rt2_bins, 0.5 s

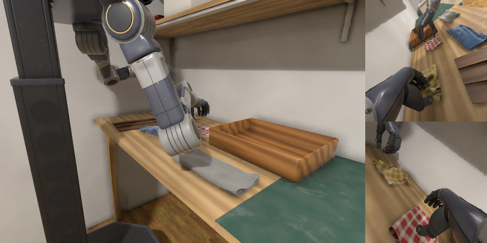R 487 9 833, 33 16 -93, 84 39 37, 60, tips 15 9 124, 21 84 125, 4 84 125, -13 85 121, -27 87 109. L 520 335 852, 1 -3 -100, -26 97 -3, 21, tips 15 -29 124, 21 -65 125, 4 -65 125, -13 -66 122, -27 -68 109. Base. Camera -116 -705 1070, 56 78 -27, 81 -58 1

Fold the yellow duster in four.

0 128 128 128 128 128 128 95 128 128 128 128 128 128 128 128 128 128 128 128 128 128 128 132 138 121 132 129 94 198 128 128 128 128 128 128 128 128 128 128 128 128 128 128 128 128 128 128
